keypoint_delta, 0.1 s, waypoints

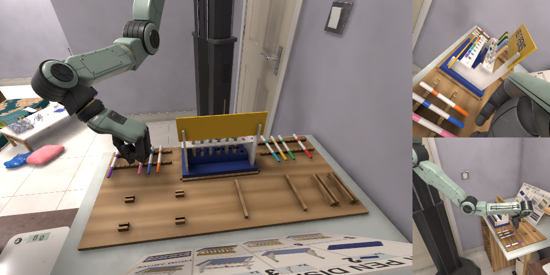R -206 391 401, -1 100 -9, 100 1 1, 3, tips 19 40 149, 21 72 150, 7 53 90, -13 49 79. Base. Camera 489, -1 62 79, 100 1 0

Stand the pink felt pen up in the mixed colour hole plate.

R485516509508501505508499506t500500500i499500500m500500500r500500500 B500500500
